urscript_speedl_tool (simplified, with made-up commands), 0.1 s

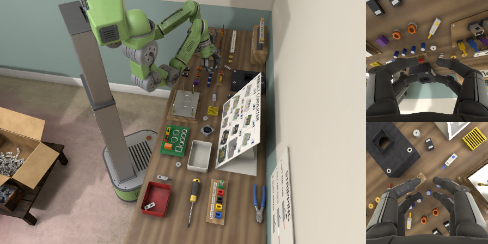R 177 1029 1230, 35 91 -21, -74 12 -66, 23, tips 18 -20 147, 18 20 147, -18 20 147, -18 -20 146. L 147 1009 1384, 39 89 -25, 54 0 84, 32, tips 18 24 131, 18 -23 131, -18 -24 131, -18 24 130. Base. Camera 1990, 0 78 63, 100 0 0

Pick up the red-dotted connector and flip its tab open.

right: speedl(in_tool([0.000, 0.000, 0.000, 0.00, 0.00, 0.00]), a=5)
right: rq_move(208)
right: set_thumb([0.000, 0.000, 0.000])
right: set_index([0.000, 0.000, 0.000])
right: set_middle([0.000, 0.000, 0.000])
right: set_ring([0.000, 0.000, 0.000])
left: speedl(in_tool([0.000, 0.000, 0.000, 0.00, 0.00, 0.00]), a=5)
left: rq_move(191)
left: set_thumb([0.000, 0.000, 0.000])
left: set_index([0.000, 0.000, 0.000])
left: set_middle([0.000, 0.000, 0.000])
left: set_ring([0.000, 0.000, 0.000])
set_base([0.046, 0.131, 0.19])
